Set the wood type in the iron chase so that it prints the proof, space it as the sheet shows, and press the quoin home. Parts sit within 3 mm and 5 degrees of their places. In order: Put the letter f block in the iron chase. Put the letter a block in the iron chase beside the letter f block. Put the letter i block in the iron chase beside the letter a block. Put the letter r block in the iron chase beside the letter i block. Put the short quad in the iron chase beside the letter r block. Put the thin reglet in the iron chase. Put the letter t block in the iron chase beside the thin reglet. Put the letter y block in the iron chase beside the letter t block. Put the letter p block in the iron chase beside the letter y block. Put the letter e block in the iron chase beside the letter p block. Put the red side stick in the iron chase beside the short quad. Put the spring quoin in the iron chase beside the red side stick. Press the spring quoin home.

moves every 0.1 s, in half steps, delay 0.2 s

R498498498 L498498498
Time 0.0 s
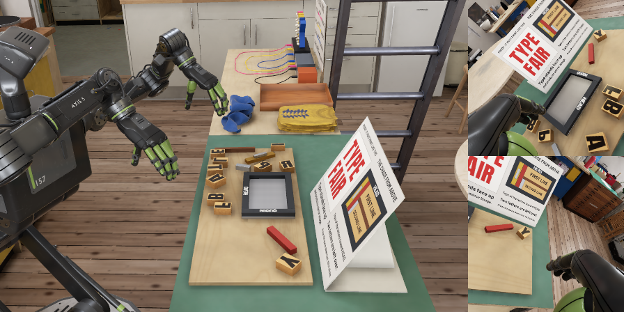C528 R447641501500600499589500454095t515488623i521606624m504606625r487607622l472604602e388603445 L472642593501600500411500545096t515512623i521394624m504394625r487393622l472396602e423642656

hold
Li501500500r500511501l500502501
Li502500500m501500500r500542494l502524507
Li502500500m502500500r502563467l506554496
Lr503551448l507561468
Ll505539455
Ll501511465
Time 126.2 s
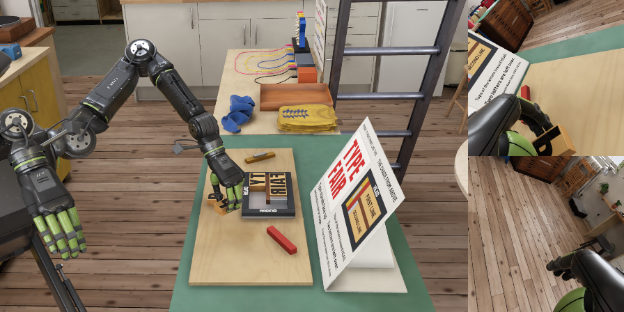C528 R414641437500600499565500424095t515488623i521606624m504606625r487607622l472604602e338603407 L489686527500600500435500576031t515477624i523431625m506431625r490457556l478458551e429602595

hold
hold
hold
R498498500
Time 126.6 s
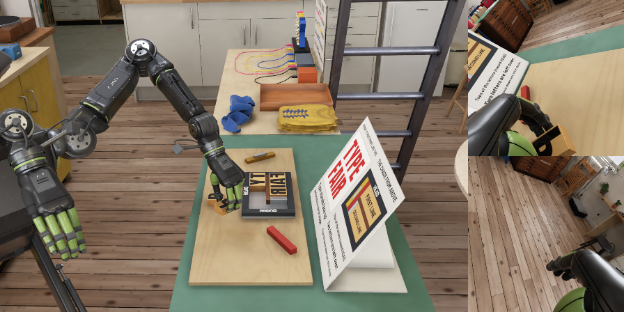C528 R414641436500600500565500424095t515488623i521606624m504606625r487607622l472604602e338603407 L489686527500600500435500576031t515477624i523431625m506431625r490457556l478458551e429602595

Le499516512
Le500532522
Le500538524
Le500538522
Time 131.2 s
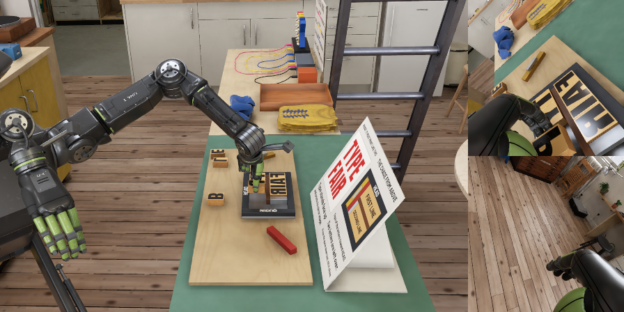C528 R414641436500600499565500424095t515488623i521606624m504606625r487607622l472604602e338603407 L511688556499600500494500400031t515477624i523431625m506431625r490457556l478458551e453611573

L499508494501498512500
L498506496501498512500
L498506498501498508500
L500508498
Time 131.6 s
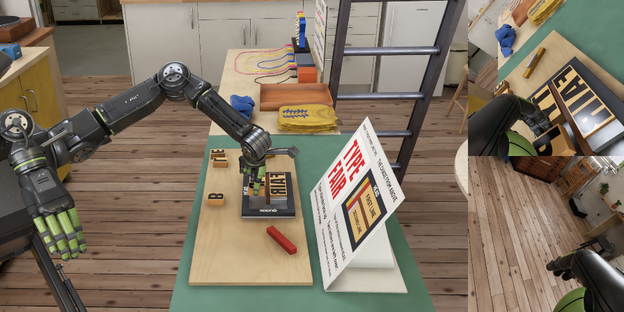C528 R414641436500600499565500424095t515488623i521606624m504606625r487607622l472604602e338603407 L511690555491600501496500400031t515477624i523431625m506431625r490457556l478458551e455612569

L500508498
L504504500
L508500501
L506498501498502498500
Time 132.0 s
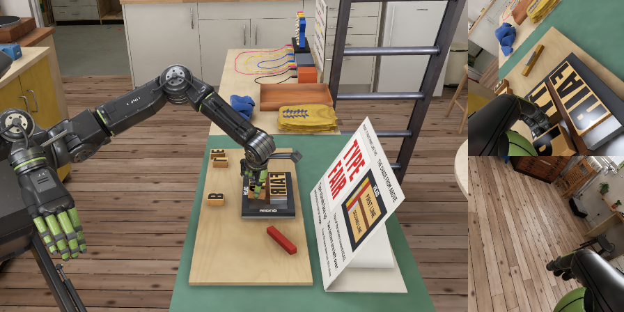C528 R414641436500600499565500424095t515488623i521606624m504606625r487607622l472604602e338603407 L511692555488599501497501400031t515477624i523431625m506431625r490457556l478458551e457613566

L500502500499500492500
L496506500499500488500
L494508499499500488500
L494508501499500490500t503483496
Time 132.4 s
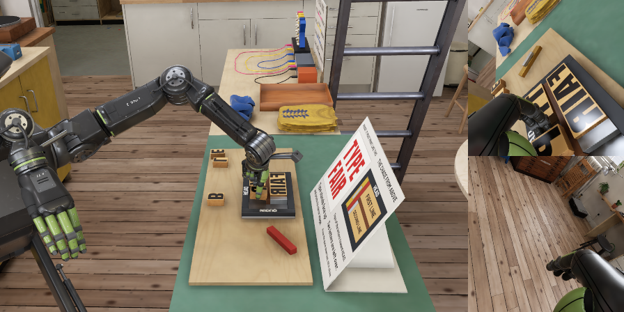C528 R414641436500600499565500424095t515488623i521606624m504606625r487607622l472604602e338603407 L512693555492600501497500400031t514477624i523431625m506431625r490457556l478458551e457614566

L494508501499500492500
L492508499501500492500
hold
hold
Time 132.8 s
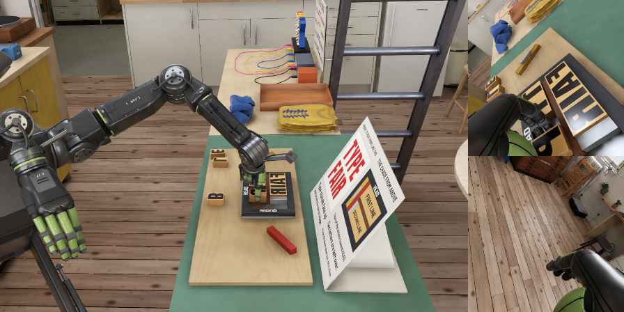C528 R414641436500600499565500424095t515488623i521606624m504606625r487607622l472604602e338603407 L512696555499600500497500400031t515477624i523431625m506431625r490457556l478458551e456614569

L498498500
hold
Lt502486497i500507499m500507498
Lt501494499i500503499m500503499
